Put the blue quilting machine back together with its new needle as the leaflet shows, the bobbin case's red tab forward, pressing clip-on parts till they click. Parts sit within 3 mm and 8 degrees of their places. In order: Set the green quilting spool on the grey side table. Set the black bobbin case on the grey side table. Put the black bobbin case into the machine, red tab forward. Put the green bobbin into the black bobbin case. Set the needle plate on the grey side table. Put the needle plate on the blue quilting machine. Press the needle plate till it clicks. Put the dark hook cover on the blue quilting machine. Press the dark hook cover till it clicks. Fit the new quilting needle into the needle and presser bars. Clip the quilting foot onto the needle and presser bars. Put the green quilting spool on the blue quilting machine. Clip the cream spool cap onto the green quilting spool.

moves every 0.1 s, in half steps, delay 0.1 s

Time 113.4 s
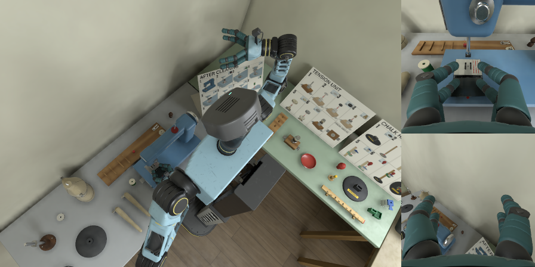C566 R546667406405528513510490599112t519434631i519566631m481566631r481434631e620723412 L485799321436547561569500573032t519524631i519476631m481476631r481524631e487743225

L498510501
L496506502
L494502502
L493504505
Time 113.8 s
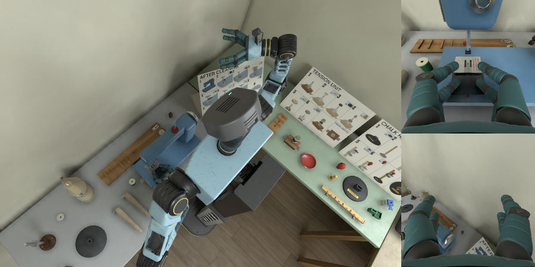C566 R546667406405528513510490599112t519434631i519566631m481566631r481434631e620723412 L485801321436547561569500573032t519524631i519476631m481476631r481524631e488743226

L493504505
L491504506
L491504506
L491504506
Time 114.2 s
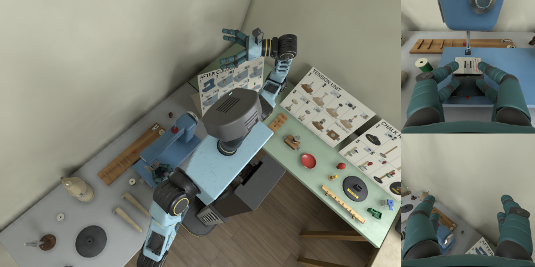C566 R546667405405528513510490599112t519434631i519566631m481566631r481434631e620723412 L485801321436547561569500573032t519524631i519476631m481476631r481523631e487743226

Lr500501501
hold
hold
Lr500502501
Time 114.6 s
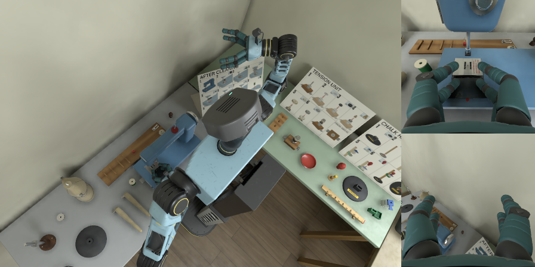C566 R546667405405528513510490599112t519434631i519566631m481566631r481434631e620723412 L484801322436547561569500572032t519524631i519476631m481476631r481523631e487744226

Lm500499500
hold
Lr500502500
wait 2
Lm500499501
Lr500503501
L497498499
L499490498
L512486487m500498501
L534486467m500499500r500500499
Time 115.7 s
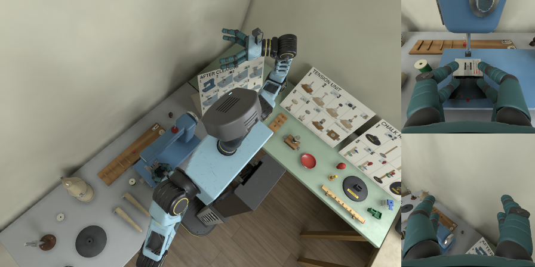C566 R546667406405528513510490599112t519434631i519566631m481566631r481434631e620723412 L484800322436547561569500573032t519524631i519476631m481476632r481526632e487744226

L547494455m500500499r500499499
L540506460m500501499r500498499
L523514476r500499500
L506512493
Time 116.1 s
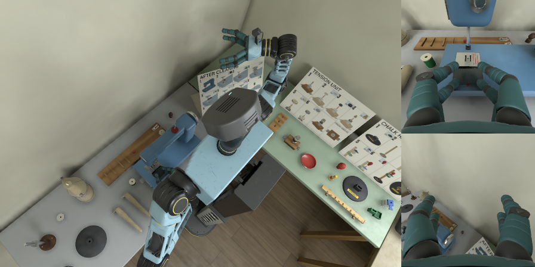C566 R546667405405528513510490599112t519434631i519566631m481566631r481434631e620723412 L490800316436547561569500572032t519524631i519476631m481476631r481525631e489741224

L496508502
L493502505
L493500505
L493500505
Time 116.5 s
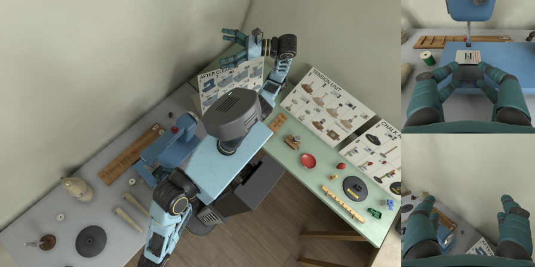C566 R546667406405528513510490599112t519434631i519566631m481566631r481434631e620723412 L490801316436547561569500573032t519524631i519476631m481476631r481524631e489742224

L493500505
L493500505
hold
hold
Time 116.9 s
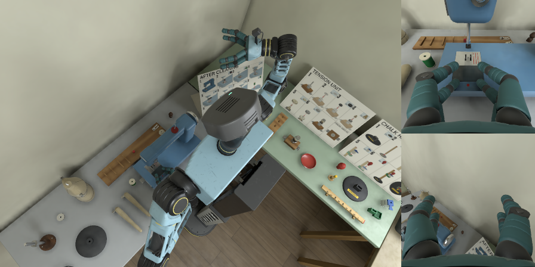C566 R546667406405528513510490599112t519434631i519566631m481566631r481434631e620723412 L489801317436547561569500572032t519524631i519476631m481476631r481524631e489742224

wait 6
L495494504
L490488508
L484490515
L479496517
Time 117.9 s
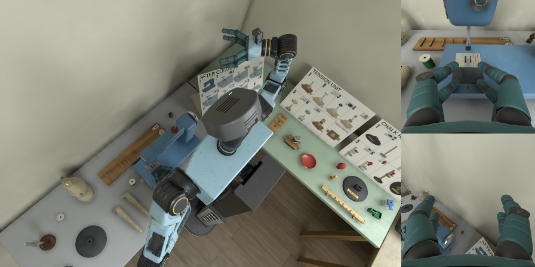C566 R546667406405528513510490599112t519434631i519566631m481566631r481434631e620723412 L488800318436547561569500572032t519524631i519476631m481476631r481524631e488742224

L476502521e488510513
L476506521
L483508516
L490510508
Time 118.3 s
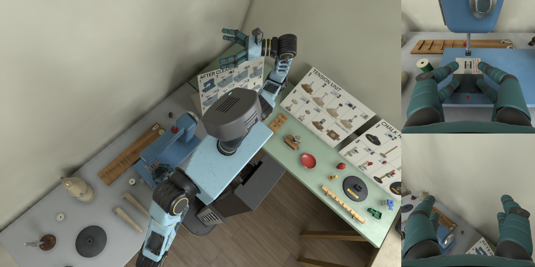C566 R546667406405528513510490599112t519434631i519566631m481566631r481434631e620723412 L484800321436547561569500573032t519524631i519476631m481476631r481524631e487743226

L496510502
L499510498
L501512497
L499514498
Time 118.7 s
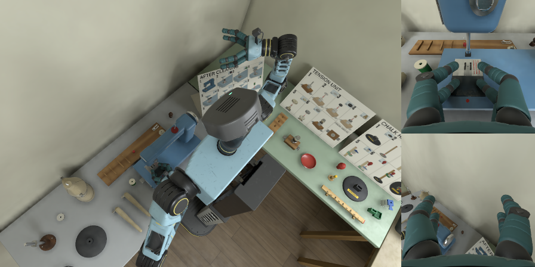C566 R546667405405528513510490599112t519434631i519566631m481566631r481434631e620723412 L484801322436547561569500573032t519524631i519476631m481476631r481524631e487744227

L499514498
hold
Lm500501501
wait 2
L498500496r500500501
L500488496
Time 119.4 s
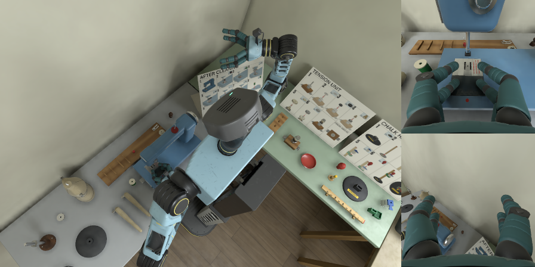C566 R547667405405528513510490599112t519434631i519566631m481566631r481434631e620723412 L484801322436546561569500573032t519524631i519476631m481476631r481524631e487744227

L508472488r500500501
L517460482
L517466482
hold
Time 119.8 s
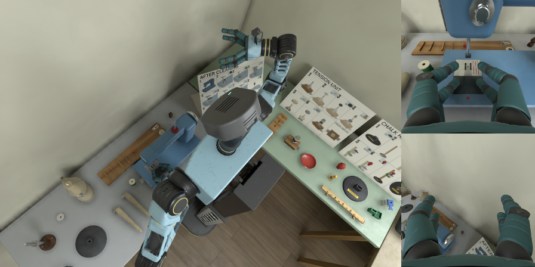C566 R546667406405528513510490599112t519434631i519566631m481566631r481434631e620723412 L485797320436547561569500572032t519524631i519476631m481476632r481524632e487742225

L504492494r500500499
hold
hold
hold
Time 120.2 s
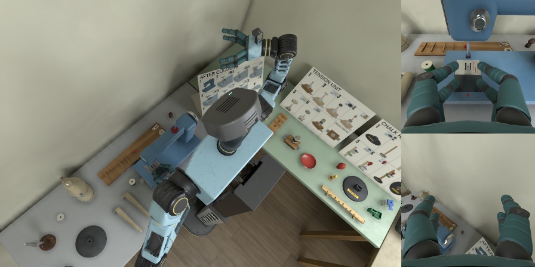C566 R546667406405528513510490599112t519434631i519566631m481566631r481434631e620723412 L486795319436547561569500572032t519524631i519476631m481476632r481524631e487741224

hold
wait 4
R499502498
R499508498e502508499 Le497508499
R499520498e502520499 Le495514498
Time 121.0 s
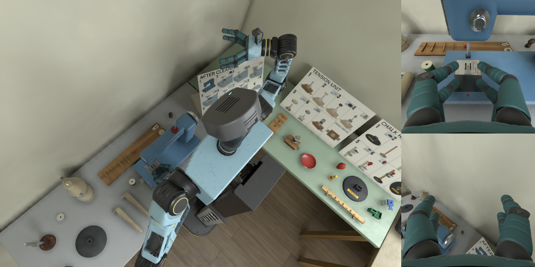C566 R546667406405528513510490599112t519434631i519566631m481566631r481434631e620724412 L486795319436547561569500573032t519524631i519476631m481476632r481524631e487741224

R499530498e502530499 Le493524494
R499538498e500538500 Le493528492
R499540498e500540500 Le494530491
R499538498e500538500 Le495530493
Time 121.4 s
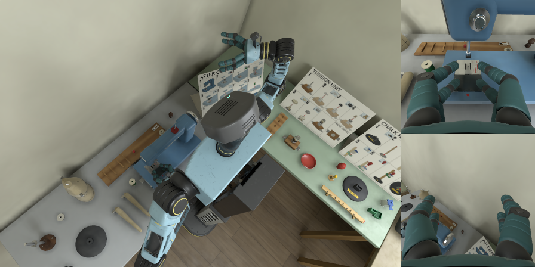C566 R546672406405528513510490599112t519434631i519566631m481566631r481434631e620727412 L486795319436547561569500572032t519524631i519476631m481476632r481524631e486744223

R499530498e500532500 Le496526495
R499520498e500520500 L500500500501500502500
hold
hold
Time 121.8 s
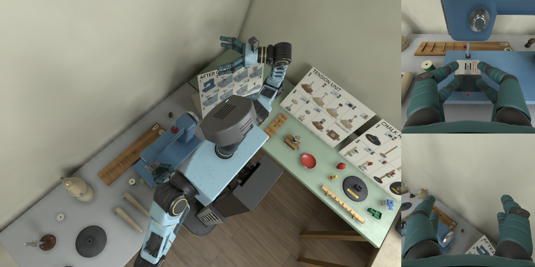C566 R546677406405528513510490599112t519434631i519566631m481566631r481434631e620733412 L486795320436547561569500572032t519524631i519476631m481476632r481524631e485748222

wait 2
Lt500501500i500499501m500499500r500501501
Lt500508502i500491503m500491502r500508503
Lt500523503i500477503m500477503r500523503
Lt500532501i500465501m500465501r500535501
